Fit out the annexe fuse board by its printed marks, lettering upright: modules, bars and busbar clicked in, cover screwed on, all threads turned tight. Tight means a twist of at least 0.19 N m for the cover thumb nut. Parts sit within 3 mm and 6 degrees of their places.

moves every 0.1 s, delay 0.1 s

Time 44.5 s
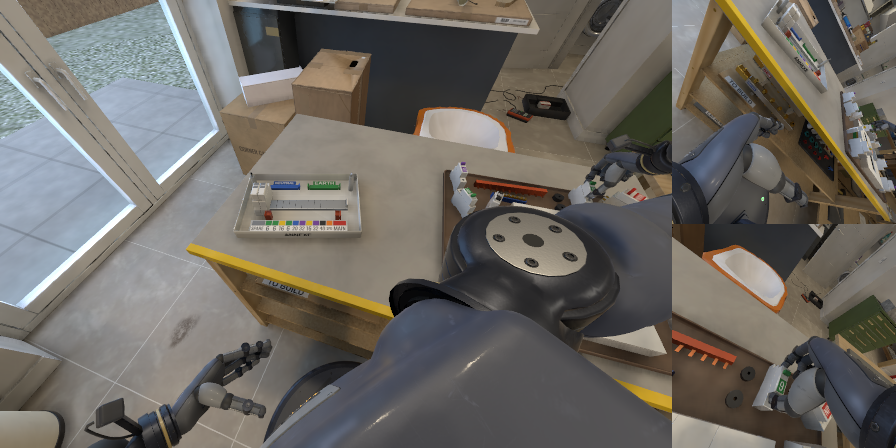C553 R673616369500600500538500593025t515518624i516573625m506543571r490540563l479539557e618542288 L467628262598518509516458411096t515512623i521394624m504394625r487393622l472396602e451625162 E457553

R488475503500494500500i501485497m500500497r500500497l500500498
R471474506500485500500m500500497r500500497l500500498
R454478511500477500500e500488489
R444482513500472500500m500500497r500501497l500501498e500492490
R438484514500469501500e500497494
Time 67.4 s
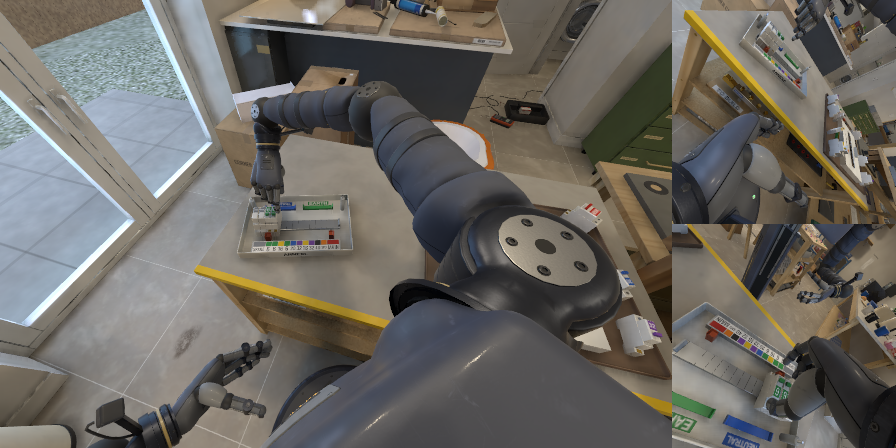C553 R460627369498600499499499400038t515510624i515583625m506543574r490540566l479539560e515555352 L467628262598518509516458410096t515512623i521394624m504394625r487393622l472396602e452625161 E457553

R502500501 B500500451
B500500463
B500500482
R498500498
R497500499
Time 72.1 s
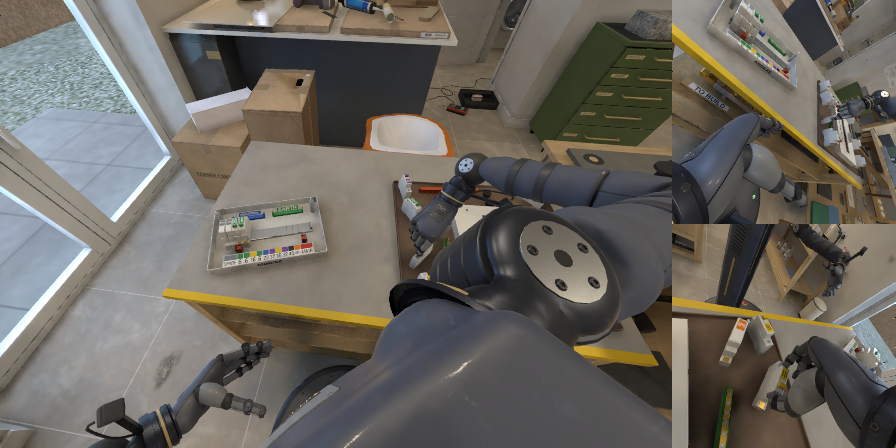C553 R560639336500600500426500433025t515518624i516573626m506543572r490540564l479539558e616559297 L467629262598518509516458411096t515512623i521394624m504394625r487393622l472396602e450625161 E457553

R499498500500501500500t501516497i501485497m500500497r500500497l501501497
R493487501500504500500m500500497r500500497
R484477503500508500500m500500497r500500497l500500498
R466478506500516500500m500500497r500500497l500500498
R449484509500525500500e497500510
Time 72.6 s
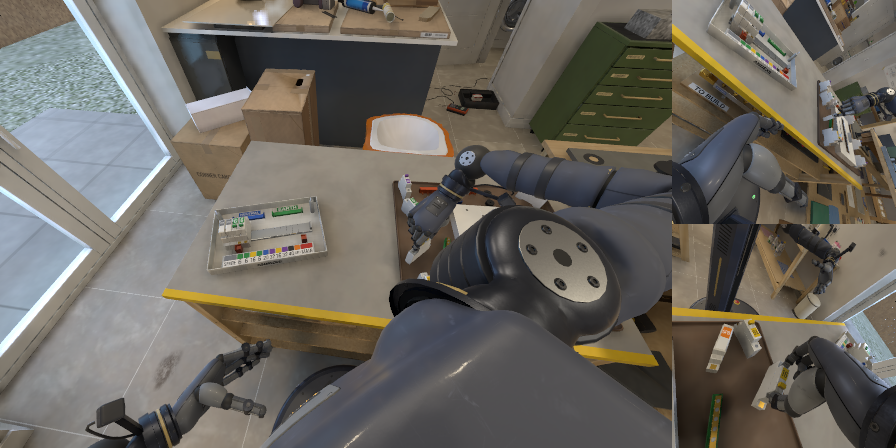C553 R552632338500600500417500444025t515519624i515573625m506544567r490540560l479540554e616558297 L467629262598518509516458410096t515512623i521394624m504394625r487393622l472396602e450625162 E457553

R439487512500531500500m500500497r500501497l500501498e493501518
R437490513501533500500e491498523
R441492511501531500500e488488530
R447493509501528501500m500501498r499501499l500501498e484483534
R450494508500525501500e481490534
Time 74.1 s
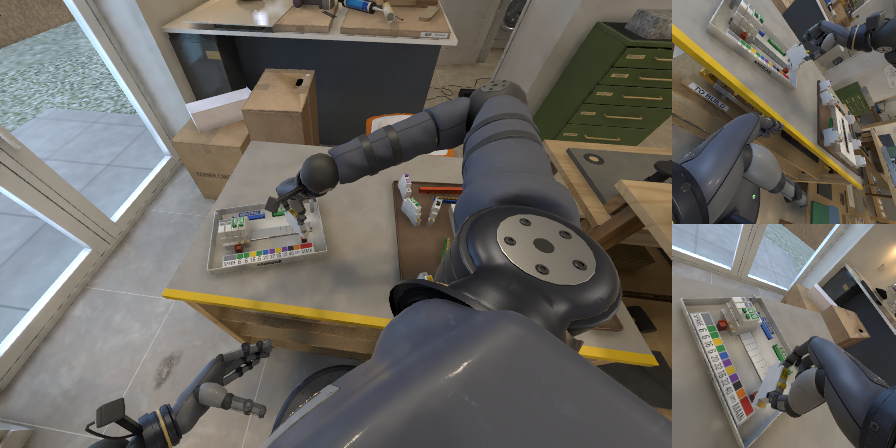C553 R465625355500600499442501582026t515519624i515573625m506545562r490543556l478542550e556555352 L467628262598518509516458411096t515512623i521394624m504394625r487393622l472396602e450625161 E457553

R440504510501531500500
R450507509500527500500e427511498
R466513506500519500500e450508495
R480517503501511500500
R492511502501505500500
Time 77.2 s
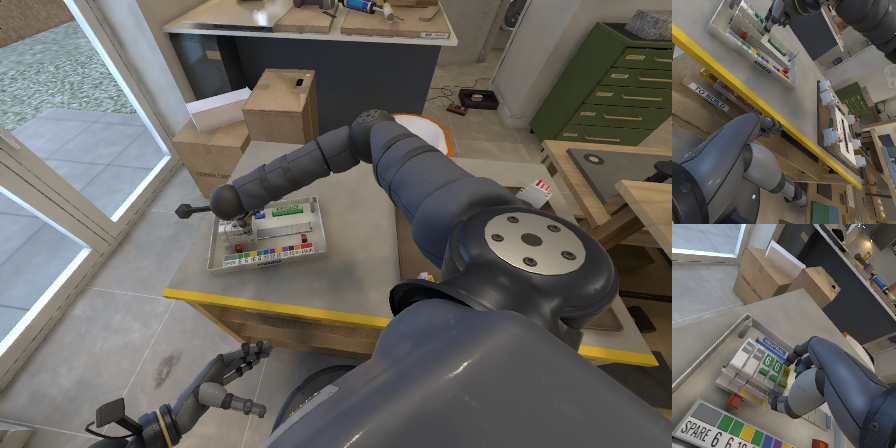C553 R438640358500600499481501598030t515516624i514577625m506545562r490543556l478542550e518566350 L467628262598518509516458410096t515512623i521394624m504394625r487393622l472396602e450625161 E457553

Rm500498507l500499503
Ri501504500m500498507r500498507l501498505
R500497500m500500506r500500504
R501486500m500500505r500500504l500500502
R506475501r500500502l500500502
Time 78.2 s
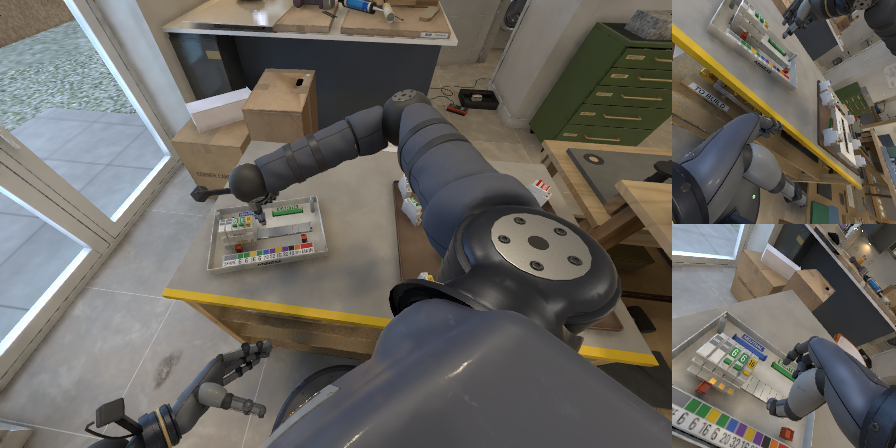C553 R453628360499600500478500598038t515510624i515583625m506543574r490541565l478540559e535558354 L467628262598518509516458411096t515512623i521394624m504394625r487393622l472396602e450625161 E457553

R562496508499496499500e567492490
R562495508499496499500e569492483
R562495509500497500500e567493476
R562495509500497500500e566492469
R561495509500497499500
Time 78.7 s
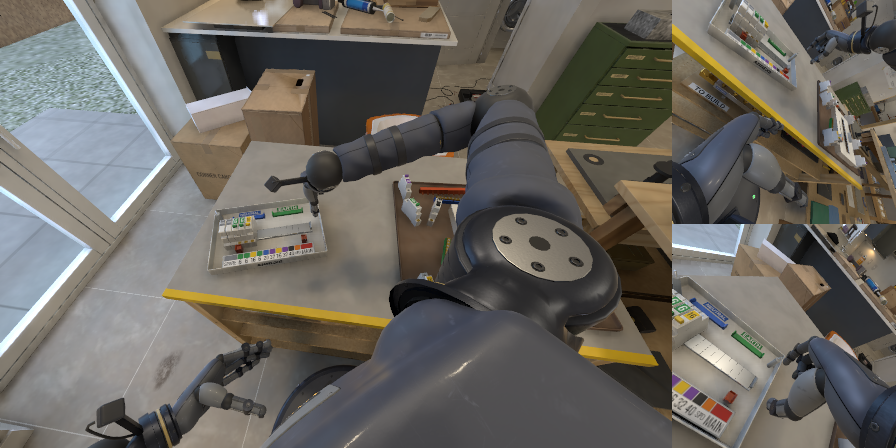C553 R487625365499600500472500596038t515510624i515583625m506543574r490540566l478539559e573554346 L467629262598518509516458411096t515512623i521394624m504394625r487393622l472396602e450625161 E457553

R561495510500497500500
R562496510500497500500
R562497509500497500500
R562499508500497499500e540493449
R562500509500497499500e533494449
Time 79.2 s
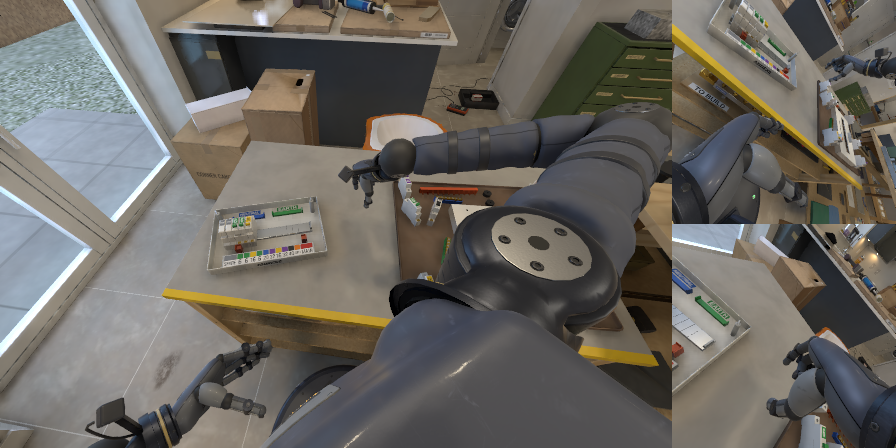C553 R525623370500600500466500594038t515510624i515583625m506543574r490540566l478539559e607549316 L467628262598518509516458411096t515512623i521394624m504394625r487393622l472396602e450625161 E457553

R560501509500496500500e525493453
R556502508500497500500
R549503507500498500500
R538506506500498499500
R527509505500498499500
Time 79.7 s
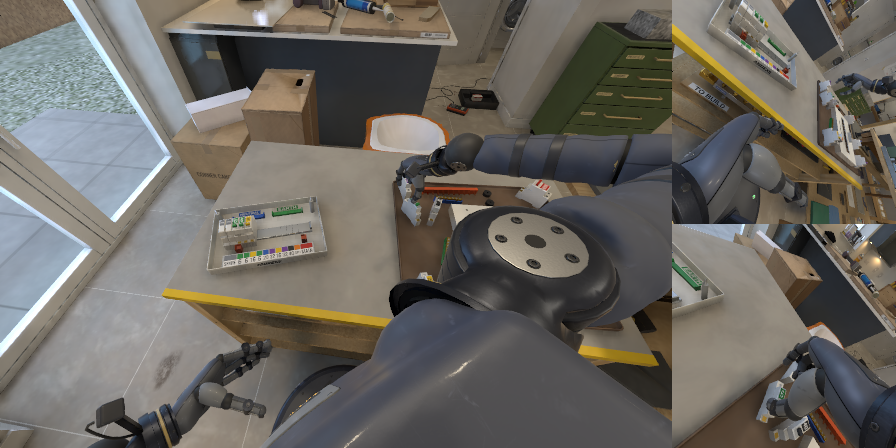C553 R555624374499600500461500592038t515510624i515583625m506543574r490540566l478539559e616543298 L467628262598518509516458410096t515512623i521394624m504394625r487393622l472396602e450625162 E457553

R514507502
hold
R500500500
hold
hold
hold
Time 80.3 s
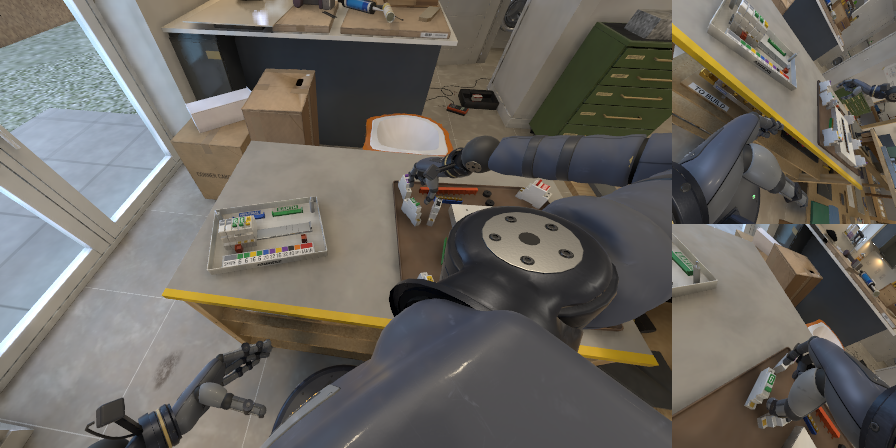C553 R560626375500600500460500591038t515510624i515583625m506543574r490540566l478539559e616542298 L467628262598518509516458411096t515512623i521394624m504394625r487393622l472396602e450625161 E457553

R500510500
R500520501
R500524501
R499522501t500505500i500496500
R500518500i500495500
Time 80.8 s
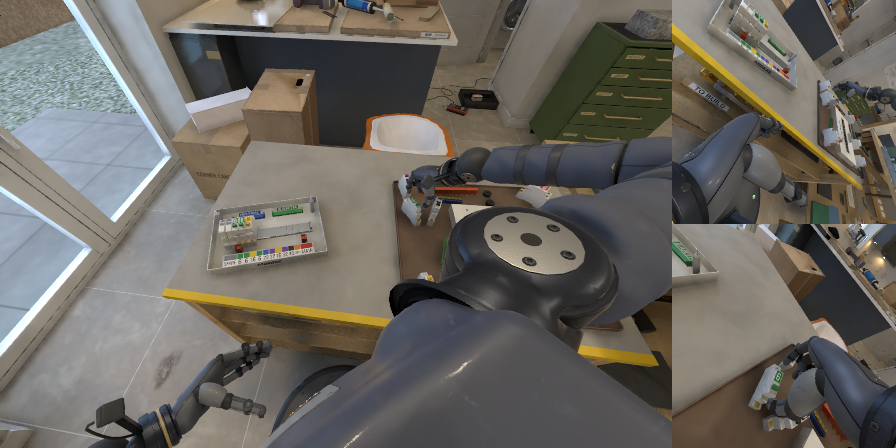C553 R560636375500600500460500591037t515511624i515582625m506543574r490540566l478539559e614545302 L467628262598518509516458411096t515512623i521394624m504394625r487393622l472396602e450625161 E457553

R500513499t500505500i500495500e500508502
Rt500504500i500495500
R500501500t500504500i500495500
Ri500495500
Rt500503500i500498500
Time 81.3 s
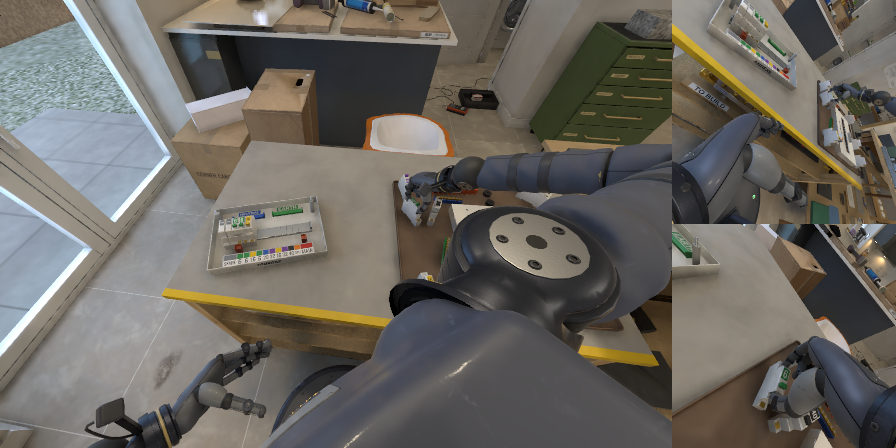C553 R560639375500600500460500591026t515518624i515575626m506543574r490540566l478539559e614547302 L467628262598518509516458411096t515512623i521394624m504394625r487393622l472396602e450625161 E457553

Rt500504500i500496500
Rt500509499i501491499m500500497r500500497l501500498
Rt501514498i502486497
Rm500500497r500500497l501501497
R499498500t501515497i502485497m500500497r500500497
R493488499i501485497m500500497r500500497l500500498
R484477498500501500500m500500497r500500497l500500498
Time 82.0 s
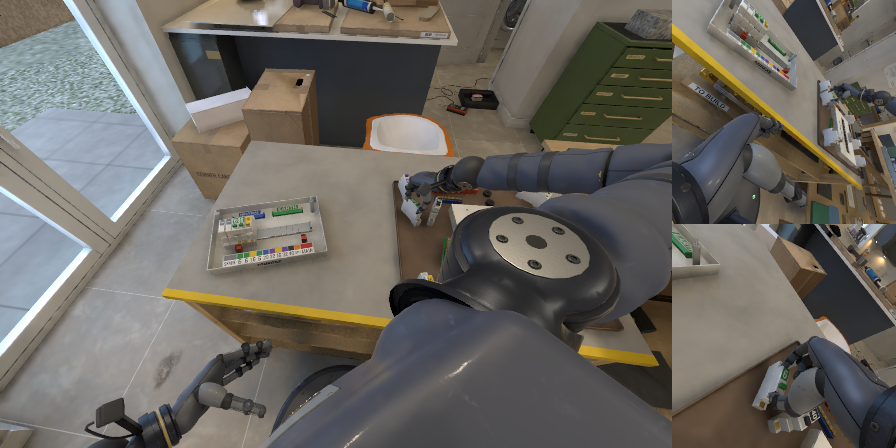C553 R559637375500600500459500591025t515519624i515573625m506543569r490540561l479540556e614547302 L467628262598518509516458411096t515512623i521394624m504394625r487393622l472396602e450625161 E457553

R468477495500502500500m500500497r500500497l500500498
R452483493500503500500
R441487492500503500500m500500497r500501498l500501498
R437489492500503500500
R435491491500504500500
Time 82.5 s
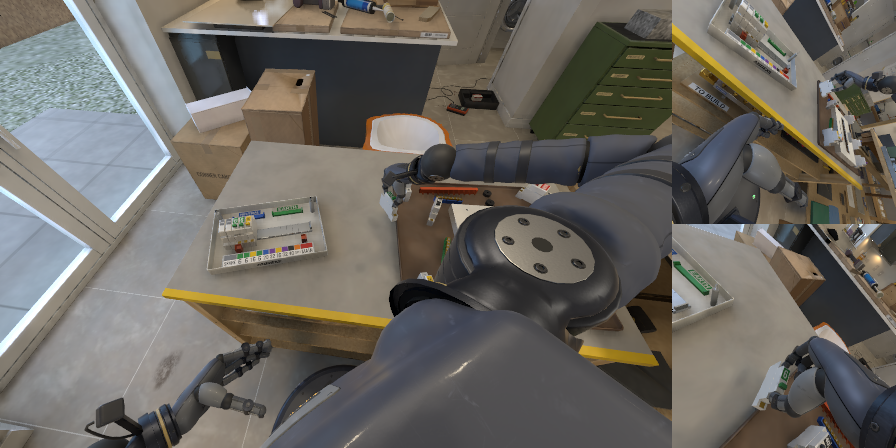C553 R536628372500600499464501593025t515519624i515573625m506543565r490540558l478541553e611549309 L467628262598518509516458411096t515512623i521394624m504394625r487393622l472396602e450625161 E457553

R434492490500504501500m500501498r500501499l500501498
R435493490500504501500
R435494491500504500500
R435496491500503500500m500501500r499501499e437498548
R435497490500503500500
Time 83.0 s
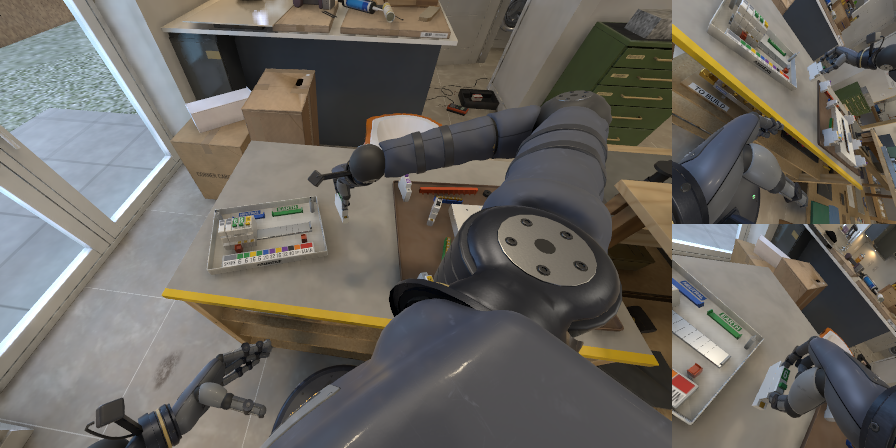C553 R497625367500600499471501596025t515519624i515573625m506545563r490542557l478542551e582551341 L467628262598518509516458411096t515512623i521394624m504394625r487393622l472396602e450625161 E457553

R434497490500504500500
R434500489500504500500
R435501490500503500500e426503517
R436502490500503500500e430502510
R441504491500503501500e436504503
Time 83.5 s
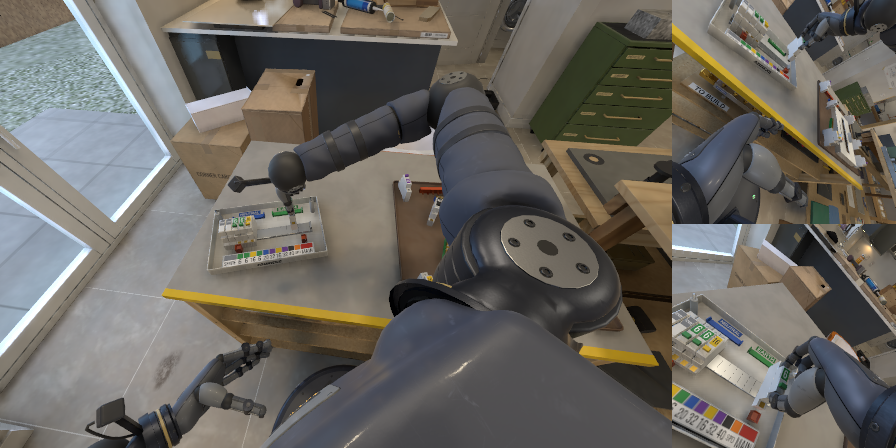C553 R465625362500600499477501597025t515519624i515573625m506545563r490542556l478542551e550552353 L467628262598518509516458411096t515512623i521394624m504394625r487393622l472396602e450625161 E457553

R450507492500503501500
R465512494
R479516496500501500500
R491511499
hold
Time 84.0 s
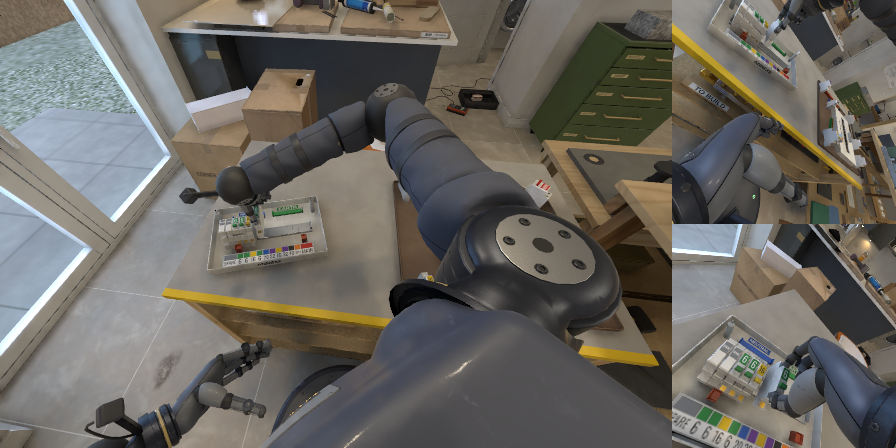C553 R444631359500600499481501598025t515519624i515573625m506545563r490542556l478542551e523557352 L467628262598518509516458411096t515512623i521394624m504394625r487393622l472396602e450625161 E457553

hold
hold
hold
R498503499
R496507499500499499500
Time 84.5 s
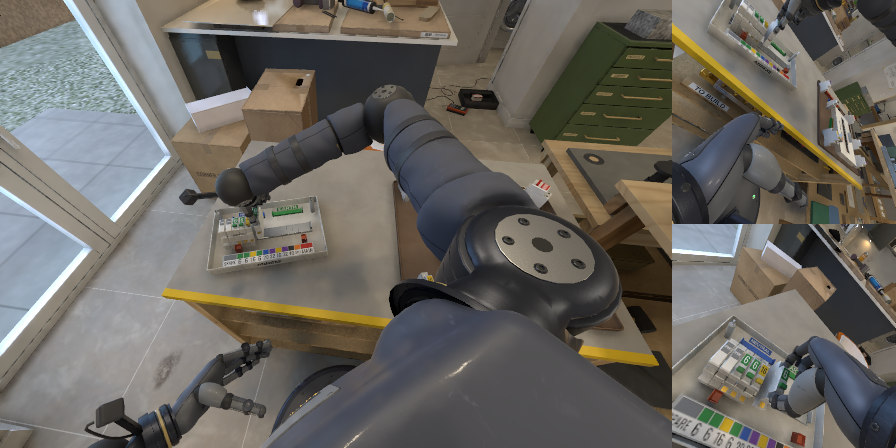C553 R444631359500600499481501598025t515519624i515573625m506545563r490542556l478542551e523557352 L467628262598518509516458411096t515512623i521394624m504394625r487393622l472396602e450625161 E457553

R495510499
R496510499
R498509499
R499509499
R500508499
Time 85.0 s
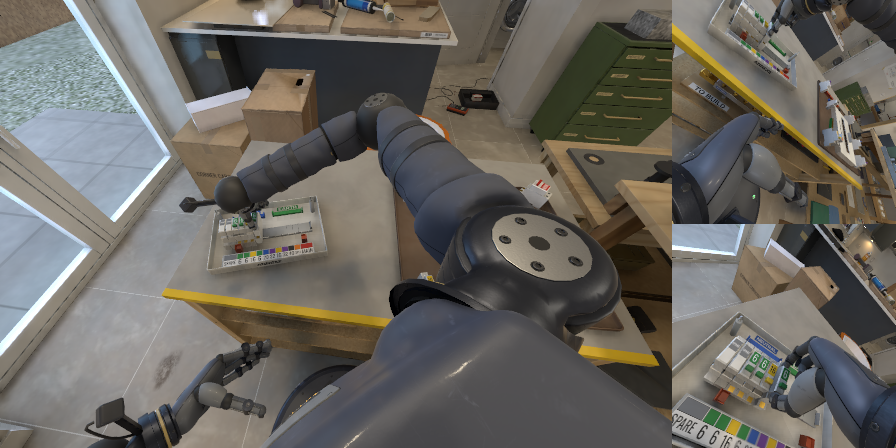C553 R442637358501600499480501598025t515519624i515573625m506545563r490542556l478542551e520560352 L467628262598518509516458411096t515512623i521394624m504394625r487393622l472396602e450625161 E457553

R500508500
R500510500e497502499
R500513499
R501517499500500499500
R502519500
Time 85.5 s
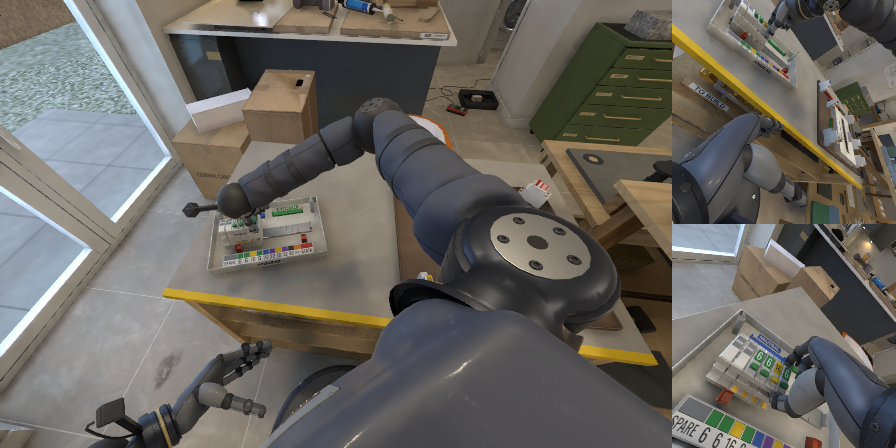C553 R441640359500600500481500598025t515519624i514573625m506545563r490542556l478542551e519562352 L467628263598518509516458410096t515512623i521394624m504394625r487393622l472396602e450625162 E457553

R502518499
R502516499
R502510499
R502503499t501512499i502489499
R502500499t500504500i500496500
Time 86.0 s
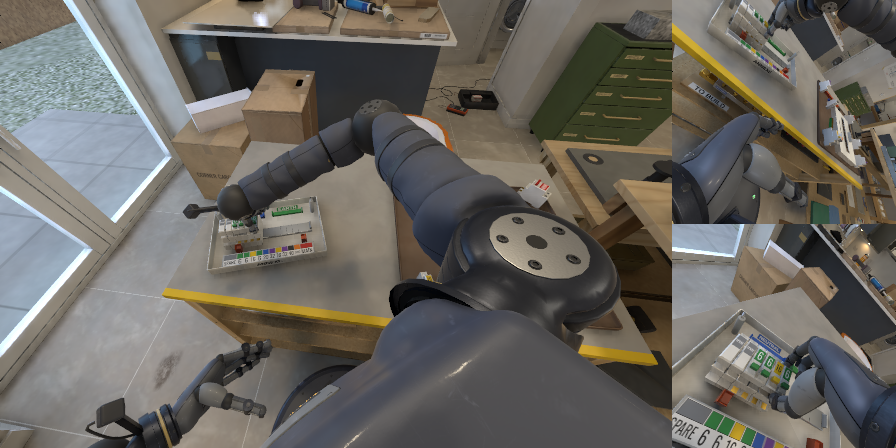C553 R441640359500600501481499598026t515518624i514573625m506545563r490542556l478542551e519562352 L467628262598518509516458410096t515512623i521394624m504394625r487393622l472396602e450625162 E457553

R502499499t500499500i500501500
Rt500498500i500502500
Rt500496500i500502500
Rt500495500i500503500
Rt500495500i500508500m500499505r500500503l500498504
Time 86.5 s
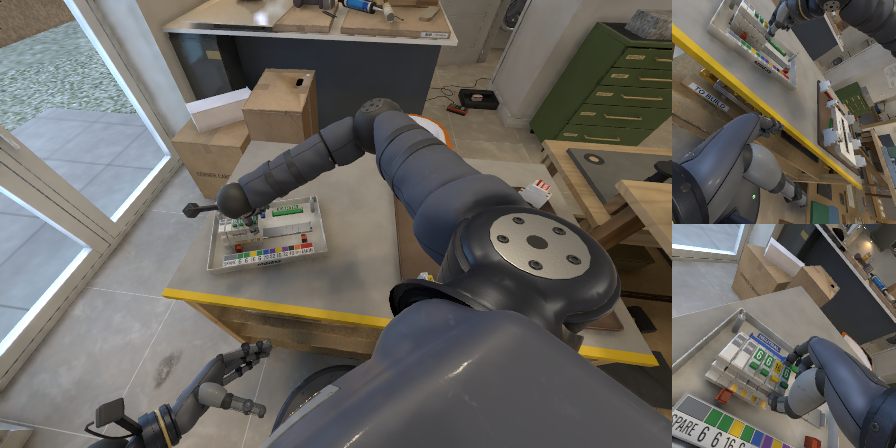C553 R442640358501600499481501598032t515514624i514577625m506545563r490542556l478542551e520561351 L467628262598518509516458411096t515512623i521394624m504394625r487393622l472396602e450625161 E457553

Rm500499506r500499504l500499503
Rt500498500i501504500m500500506r500498507l501498506
R500497500m500500506l500500503
R502485501500501500500m500499505r500499505l500500503
R506473504500503500500r500500502l500500502e509483504
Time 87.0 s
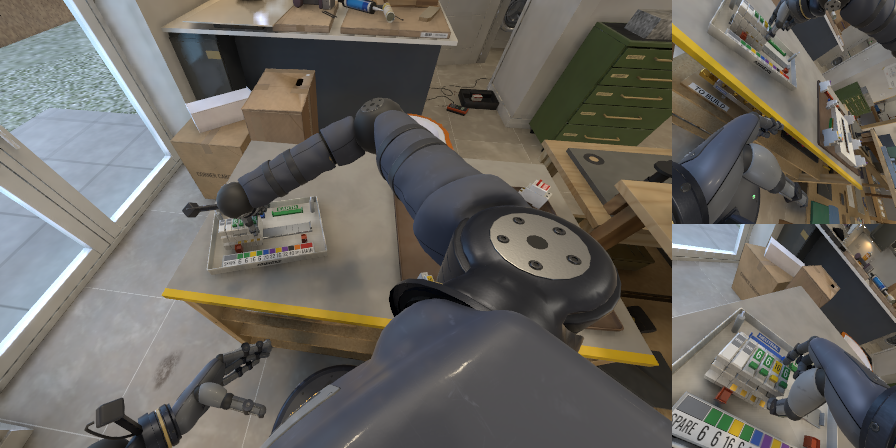C553 R442637358501600499481501598038t515510624i515583625m506544572r490540564l478540557e521560352 L467628262598518509516458411096t515512623i521394624m504394625r487393622l472396602e450625161 E457553

R522474513500509500500r500500502e518484505
R540482522500515500500m500500501e532488506
R553490528500519500500l501500501e541493505
R559495530500522500500e544495503
R561497529500523500500l501499501e543497500 Le501500501
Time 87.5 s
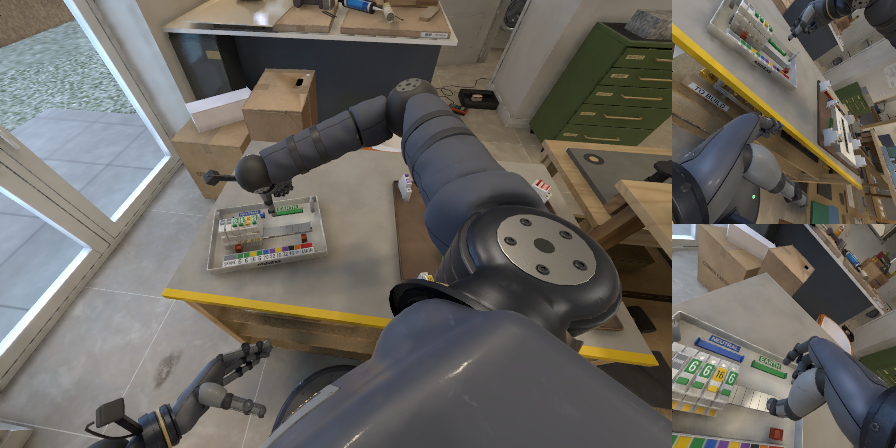C553 R464628370500600499510501599038t515510624i515583625m506543574r490540566l479540559e538554354 L467628262598518509516458410096t515512623i521394624m504394625r487393622l472396602e450625161 E457553

R561497527500524499500e543499497
R562497525500524499500e541497495
R564499523500524500500e539497493
R564497521500525500500e538497491
R564497518500526500500
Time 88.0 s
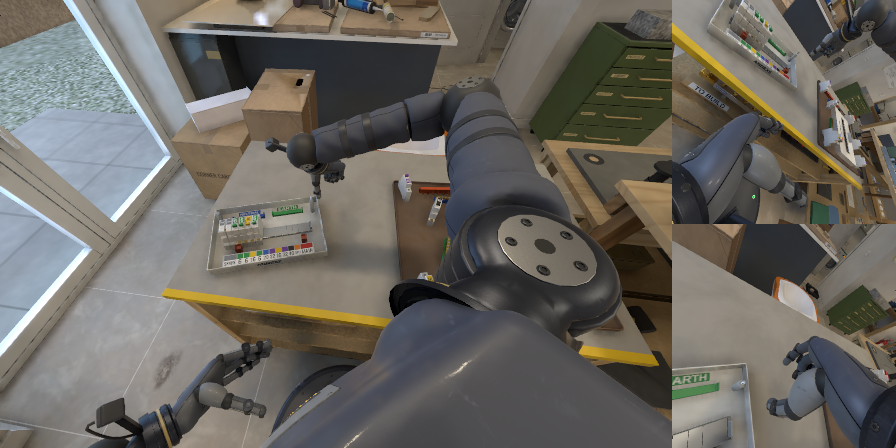C553 R499627383500600499554501584038t515510624i515583625m506543574r490540566l479539559e561553351 L467628262598518509516458411096t515512623i521394624m504394625r487393622l472396602e451625161 E457553

R565497516500526499500
R566498513500526499500
R566498510500527500500
R567497507500527499500
R567497504500527499500
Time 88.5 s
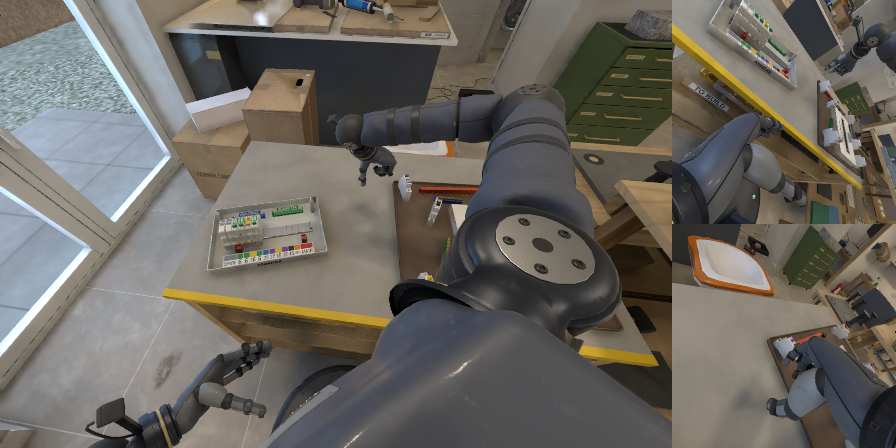C553 R536625390500600499588501547038t515510624i515583625m506543574r490540566l479539559e581552342 L467629262598518509516458411096t515512623i521394624m504394625r487393622l472396602e451625161 E457553

R567497501500528499500
R567497497500528500500
R567497493500528500500
R566497490500528499500
R565497487500528499500
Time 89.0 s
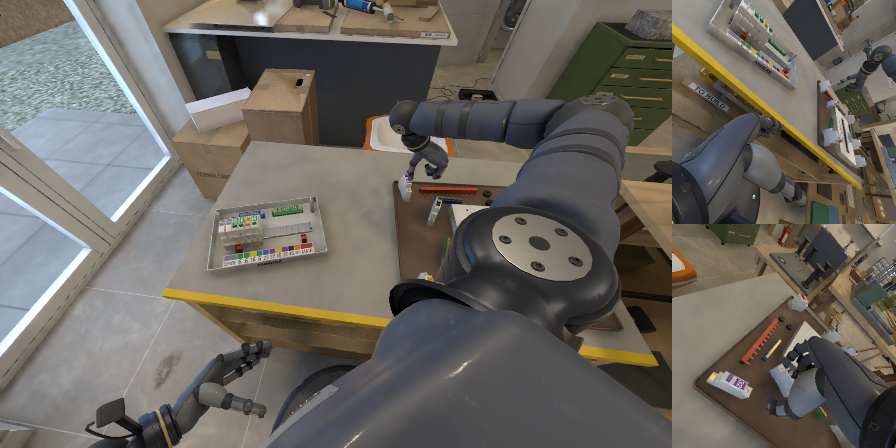C553 R573624387499600499600501495038t515510624i515583625m506543574r490540566l479539559e596551330 L467629262598518509516458411096t515512623i521394624m504394625r487393622l472396602e450625162 E457553

R564498483500528499500e521499476
R564498480500528500500e521501475 Le499503500
R563498476500528500500e518500475
R562499473500528499500e517498477
R561500470500527499500e516499477
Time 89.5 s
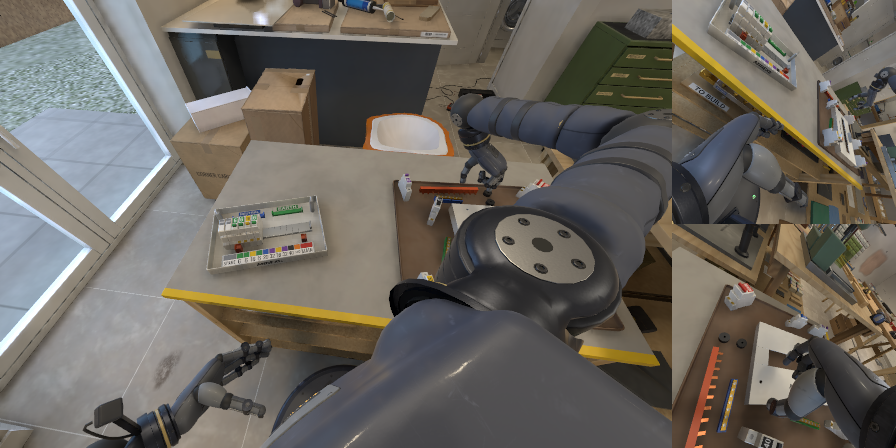C553 R608622376499600500583501444038t515510624i515583625m506543574r490540566l479539559e607549317 L467628262598518509516458410096t515512623i521394624m504394625r487393622l472396602e450625162 E457553

R559500468500526499500e514501476 Le500500500
R557500466500526499500e511501476
R555500463500526500500e511500479
R554501460500525500500e509501480
R553501459500525499500e508504483
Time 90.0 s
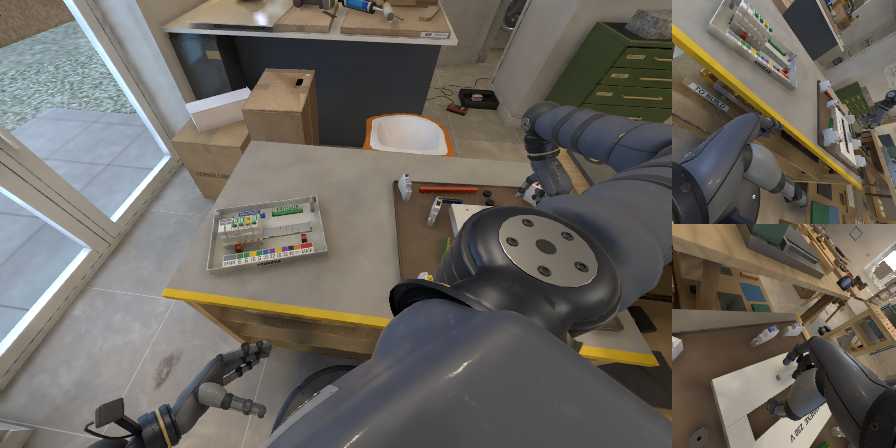C553 R640623356499600500546500411038t515510624i515583625m506543574r490540566l479539559e614550304 L467628262598518509516458411096t515512623i521394624m504394625r487393622l472396602e450625161 E457553

R548501461500523499500
R541502464500519500500
R531506471500515500500
R522509479499511499500
R511506490
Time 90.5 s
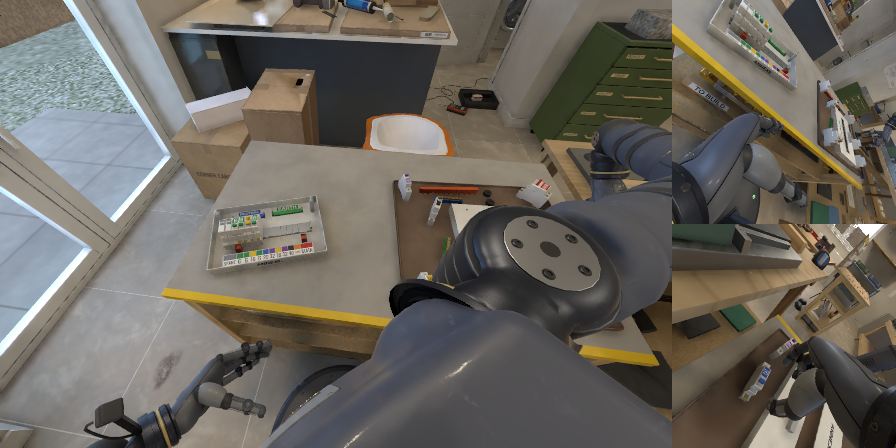C553 R660626338500600500514500401038t515510624i515583625m506543574r490540566l479539559e615553300 L467628262598518509516458410096t515512623i521394624m504394625r487393622l472396602e450625162 E457553

R503502497500501500500
hold
hold
hold
hold
R501510502
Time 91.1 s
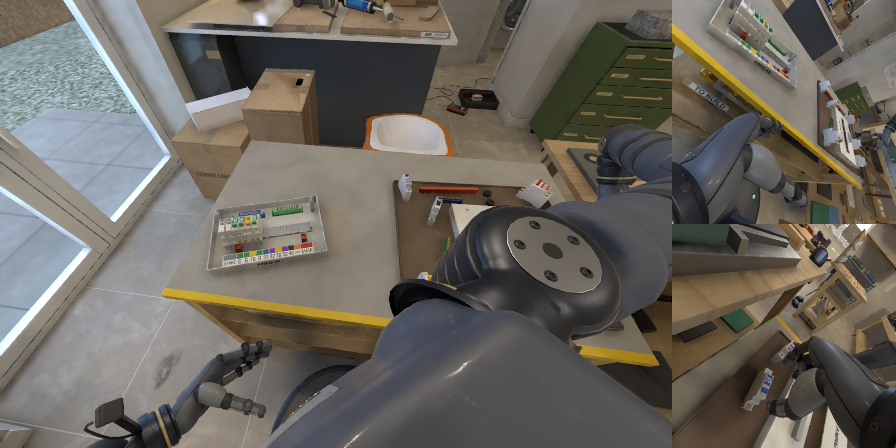C553 R661626337500600500513500401038t515510624i515583625m506543574r490540566l479539559e615553300 L467628262598518509516458411096t515512623i521394624m504394625r487393622l472396602e450625162 E457553

R502519503500501499500
R501522504
R500522502t500504500i500496500
R500518500t500505500i500495500
R500512500t500505500i500495500
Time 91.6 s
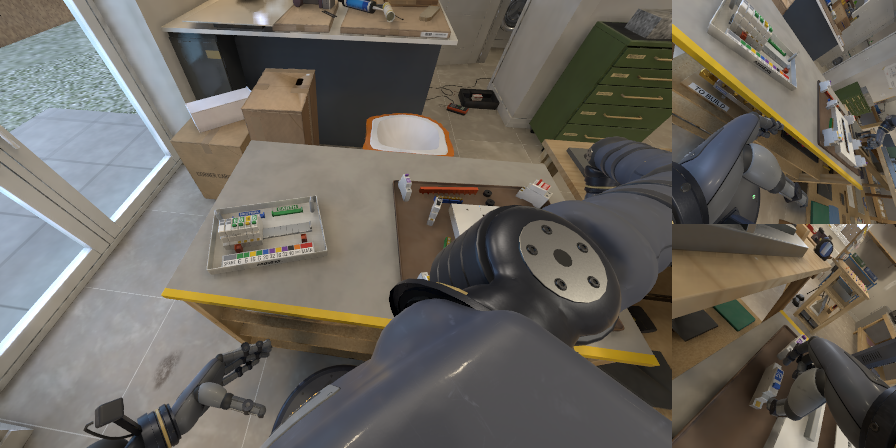C553 R661636338500600500512500401035t515512624i515581625m506543574r490540566l479539559e613559305 L467628262598518509516458411096t515512623i521394624m504394625r487393622l472396602e450625161 E457553

R500505500t500504500i500495500
R500501500t500504500i500495500
Ri500495500
Rt500504500i500495500
Rt500503500i500497500
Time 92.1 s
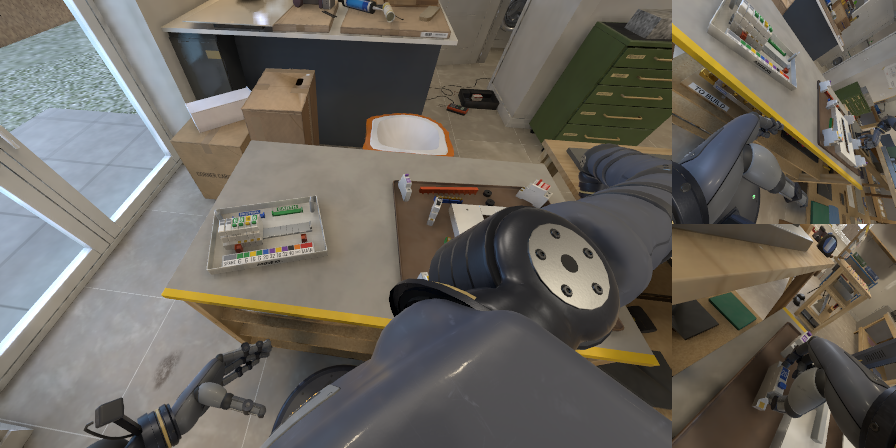C553 R661639338501600500512500401027t515517624i515574626m506543574r490540566l479539559e612561306 L467628262598518509516458411096t515512623i521394624m504394625r487393622l472396602e450625162 E457553

Rt501509499i501492499m500500497r500501498l500500498
Rt501514497i502487497r500500497
Ri502487497m500500497r500500497l501500497
R499498500500499500500t501515497i501485497m500500497r500500497
R496487503500498500500m500500497r500500497l501501497
R490475507500495500500m500500497r500500497
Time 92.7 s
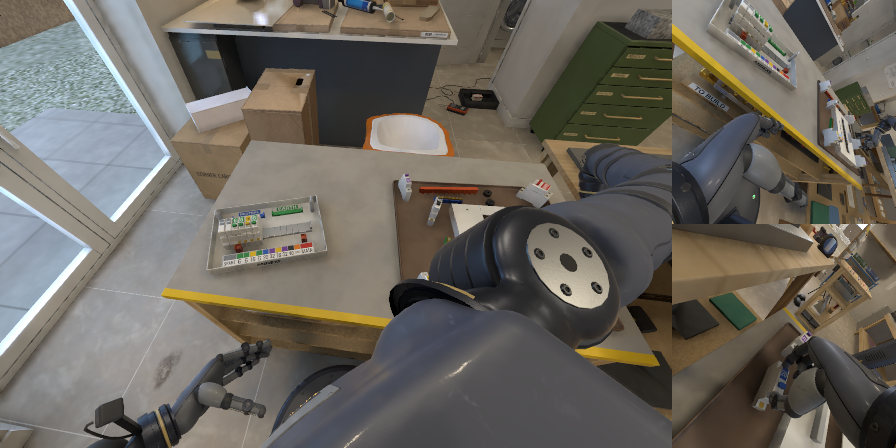C553 R661638338500600500513500401025t515519624i515573625m506543570r490540562l479539556e612560305 L467628262598518509516458411096t515512623i521394624m504394625r487393622l472396602e450625161 E457553

R478470515500489500500m500500497r500500497l500500498
R465472524500484500500m500500497r500501497l500500498
R455478531500479500500
R449483534500475500500m500500497r500501498l500501498
R446487534500474500500e498495508
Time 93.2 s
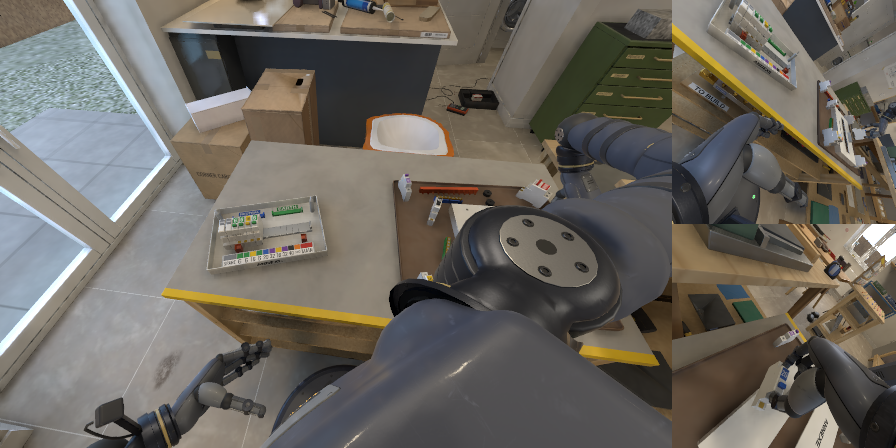C553 R641623353501600500545500411025t515518624i515573625m507543565r490541558l479540552e615549301 L467628262598518509516458411096t515512623i521394624m504394625r487393622l472396602e450625161 E457553

R444489532500474500500e496500512
R443490530500473501500m500501499r500501499l500501499
R442491528500473501500
R441491525500473500500
R440491523500473500500t500515498m500501500r499501499
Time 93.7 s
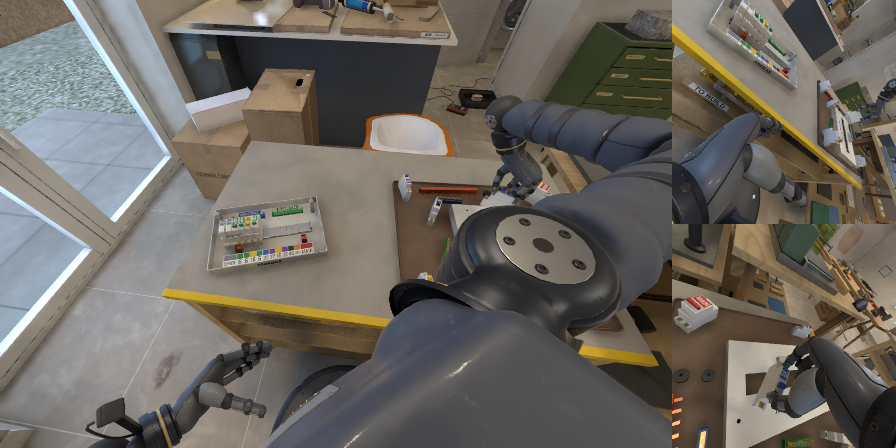C553 R610618369501600500583500445025t515518624i515573625m506544563r490542557l478542551e611548310 L467629262598518509516458411096t515512623i521394624m504394625r487393622l472396602e450625161 E457553

R439492521499472500500
R438494518500472500500
R437497515500472501500
R436499513500472501500
R436500511500472500500
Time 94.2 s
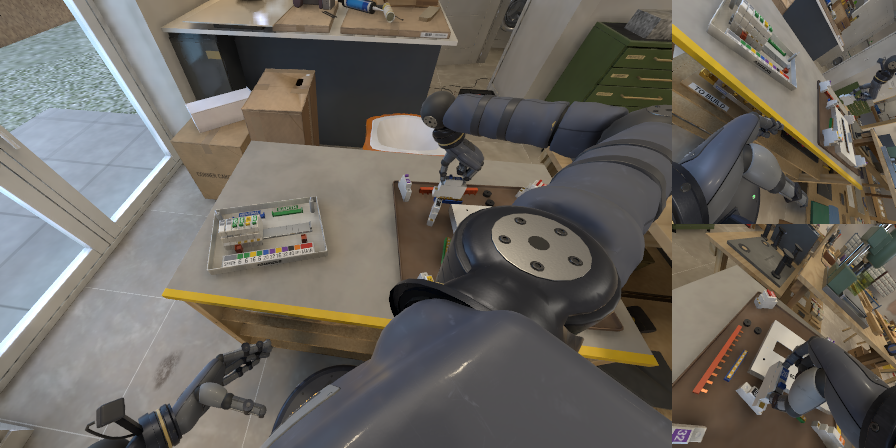C553 R575616379501600500600499496026t514519624i515573625m506545563r490542556l478542551e602549323 L467628262598518509516458411096t515512623i521394624m504394625r487393622l472396602e450625161 E457553

R436500508500472500500
R435500505500472501500
R435501502500473501500
R436502500500473500500
R436501498500473500500e470502524
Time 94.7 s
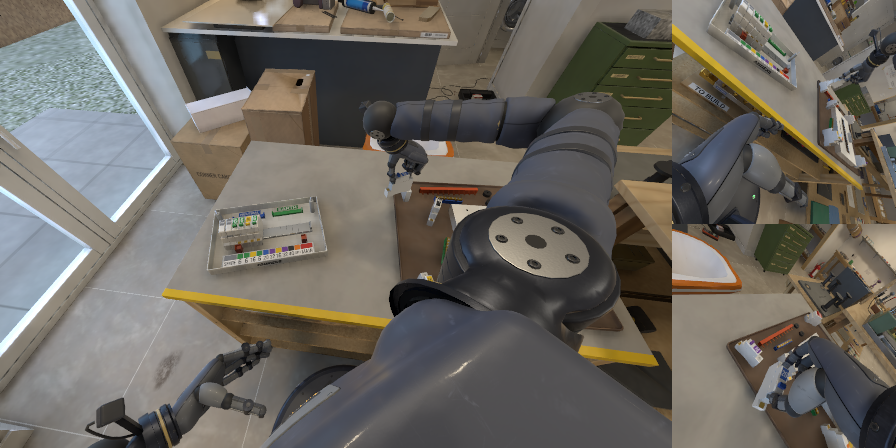C553 R539616381501600500588499547026t514519624i515573625m506545563r490542556l478542551e588552337 L467628262598518509516458411096t515512623i521394624m504394625r487393622l472396602e450625161 E457553

R435501495500473501500e467500522
R435500493500473501500e467501520
R436501490500473500500e464501519
R437501488500474500500
R437501486500475501500
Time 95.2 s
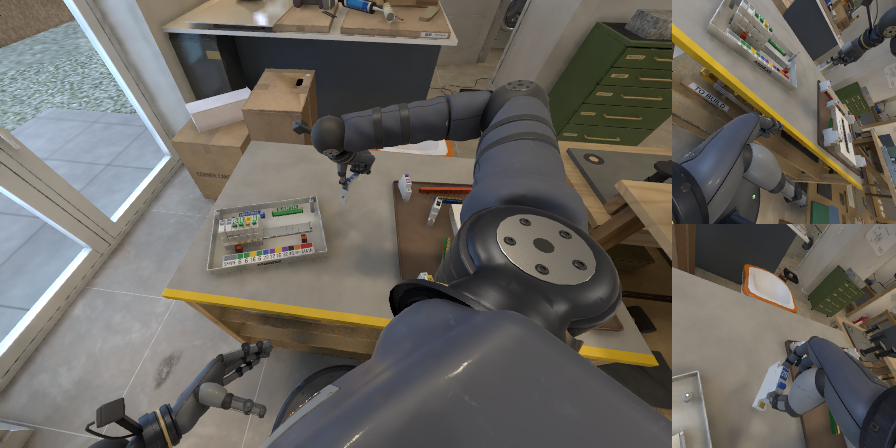C553 R504617377501600500554499584026t514519624i515573625m506545563r490542556l478542551e568553348 L467628262598518509516458411096t515512623i521394624m504394625r487393622l472396602e450625161 E457553

R437502484500475501500
R438502483500475501500
R439504481500476501500e457502508
R440510479500477500500e456503506
R443515479500477500500e458507503
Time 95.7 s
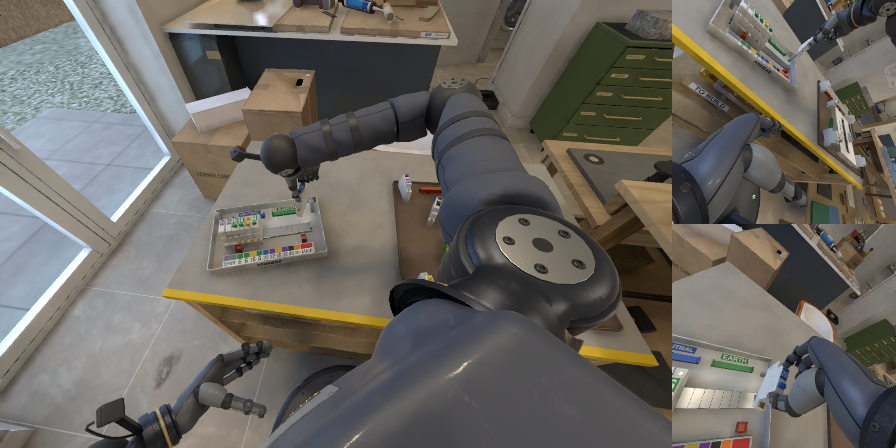C553 R469620367500600500510500600026t514519624i515573625m506545563r490542556l478542551e545555354 L467628262598518509516458411096t515512623i521394624m504394625r487393622l472396602e450625161 E457553

R449519480500480501500e463510500
R458520483500484501500e470509499
R472521488500489501500
R485520493500493501500
R494512497
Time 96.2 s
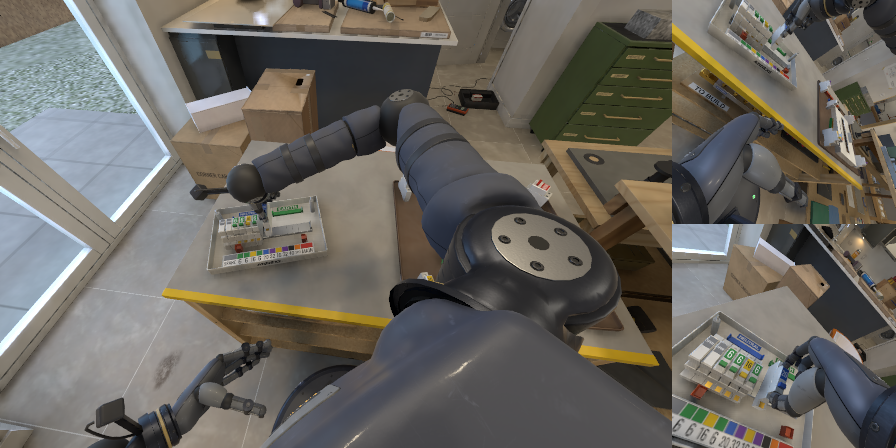C553 R449631359500600500482500598026t514519624i515573625m506545563r490542556l478542551e530560353 L467628262598518509516458411096t515512623i521394624m504394625r487393622l472396602e451625161 E457553

R499504499
hold
hold
hold
R498501501
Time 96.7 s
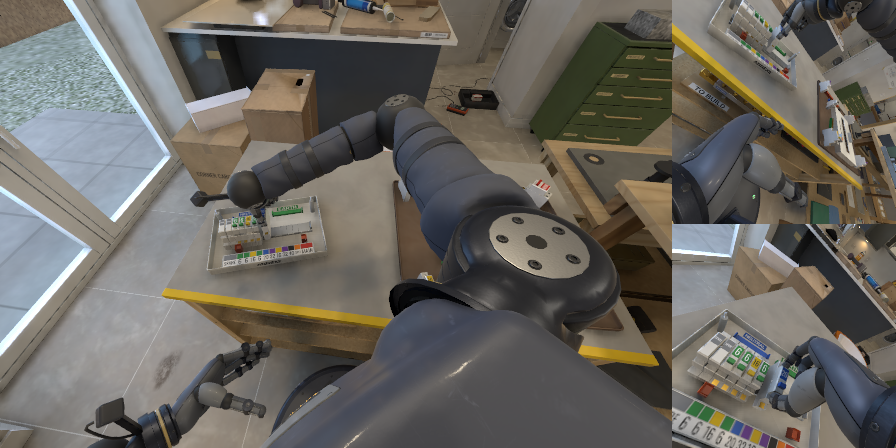C553 R449632359499600500482500598026t514519624i515573625m506545563r490542556l478542551e529561353 L467628262598518509516458411096t515512623i521394624m504394625r487393622l472396602e450625161 E457553

R495503502499501500500
R494506501
R496509499
R498510499
R499509500
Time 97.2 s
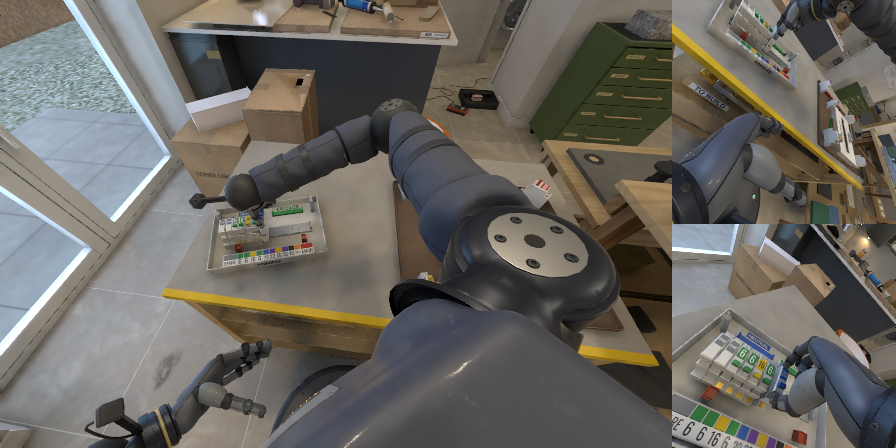C553 R447636359499600499483501599026t514519624i515573625m506545563r490542556l478542551e527563352 L467628262598518509516458411096t515512623i521394624m504394625r487393622l472396602e450625161 E457553

R500508500
R500508499
R500510499
R500513499
R501517500e498504499
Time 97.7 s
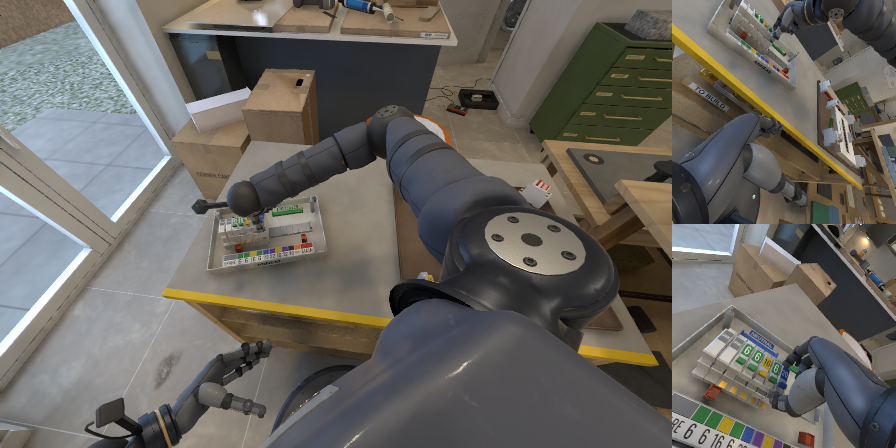C553 R446639360499600500483500599025t514519624i514573625m506545563r490542556l478542551e526566352 L467628263598518509516458410096t515512623i521394624m504394625r487393622l472396602e450625162 E457553

R502519500
R502518499
R502516499
R502509499
R503503499t502512498i502489498
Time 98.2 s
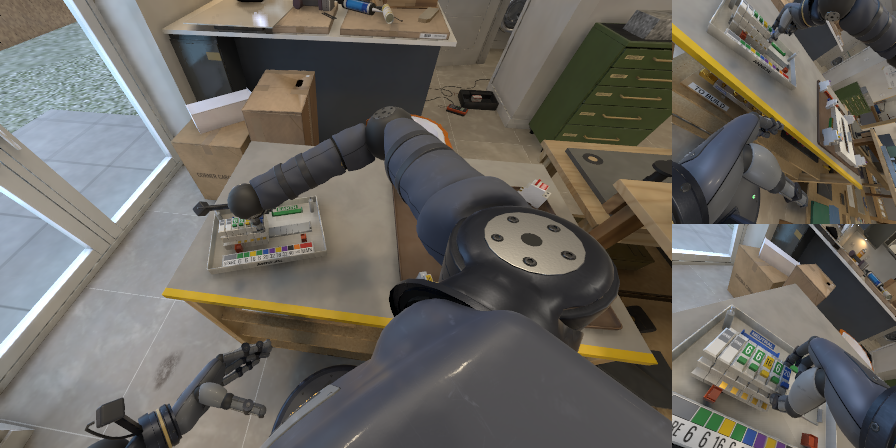C553 R446640360498600501483499599026t514518624i514573625m506545563r490542556l478542551e525565352 L467628263598518509516458410096t515512623i521394624m504394625r487393622l472396602e450625162 E457553

R502500499t500504500i500496500
R502498499t500499500i500501500
Rt499498500i499502500
Rt499496500i500502500
Rt500495500i500503500
